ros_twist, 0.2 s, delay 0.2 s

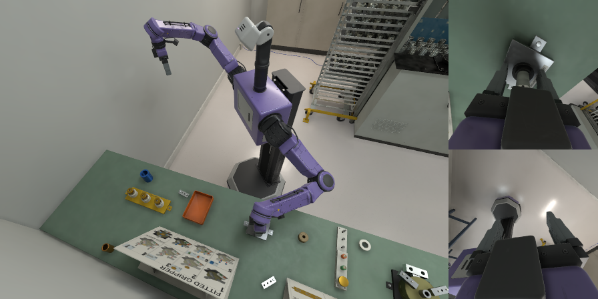R 451 -374 390, 0 0 -100, 0 -100 0, 94. L 283 526 27, 0 0 -100, -42 -91 0, 62. Base. Camera 460 731 1021, -15 -57 -81, -94 34 -7

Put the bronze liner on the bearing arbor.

right_twist: {linear: {x: 0.000, y: 0.000, z: 0.000}, angular: {x: 0.00, y: 0.00, z: 0.00}}
right_gripper: {position: 0.094}
left_twist: {linear: {x: -0.004, y: 0.001, z: 0.186}, angular: {x: 0.00, y: 0.00, z: 0.11}}
left_gripper: {position: 0.062}
cmd_vel: {linear: {x: 0.000, y: 0.000}, angular: {z: 0.00}}
